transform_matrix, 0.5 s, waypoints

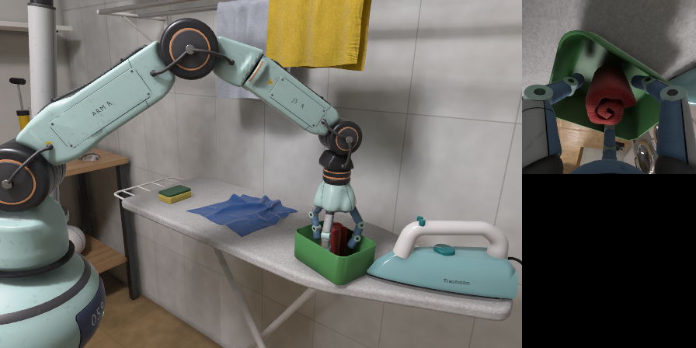R 589 63 933, 0 1 -100, 48 -88 0, 75, tips 0 -48 146, 37 24 147, -37 23 147. Camera 339 -688 1329, 10 95 -29, 99 -11 1
matrix: 0.879 0.478 0.003 0.589 0.478 -0.878 0.005 0.063 0.005 -0.003 -1.000 0.933; gripper: 0.075; thumb: 0.000 -0.048 0.146; index: 0.037 0.024 0.147; middle: -0.037 0.023 0.147

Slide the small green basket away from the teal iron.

matrix: 0.863 0.505 -0.002 0.578 0.505 -0.863 0.004 0.103 0.000 -0.004 -1.000 0.933; gripper: 0.131; thumb: 0.000 -0.046 0.146; index: 0.083 0.027 0.137; middle: -0.083 0.026 0.137
